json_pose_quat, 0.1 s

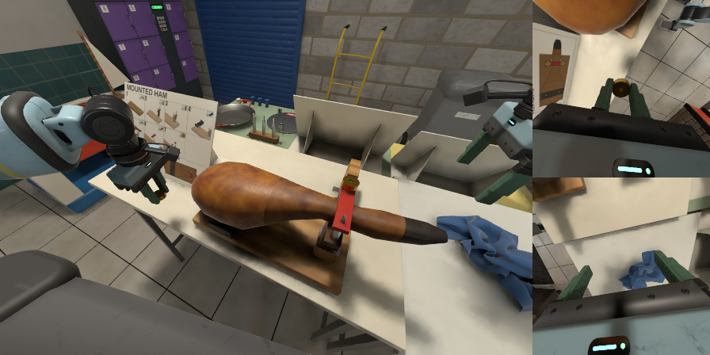R 531 -314 235, 0 0 -100, 98 -18 0, 110. L 413 367 117, 1 1 -100, -100 -2 -1, 28. Base. Head 14 45. Camera 187 20 478, 69 17 -70, 25 -97 0
{"right": {"position": [0.531, -0.314, 0.235], "rotation": [0.000, -0.768, -0.640, 0.002], "gripper": 0.110}, "left": {"position": [0.413, 0.367, 0.117], "rotation": [0.005, -0.713, 0.701, -0.001], "gripper": 0.028}, "base": [0.000, 0.000, 0.000], "head": [0.248, 0.779]}

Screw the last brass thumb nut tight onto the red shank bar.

{"left": {"position": [0.399, 0.327, 0.149], "rotation": [0.002, -0.778, 0.628, 0.002], "gripper": 0.020}}
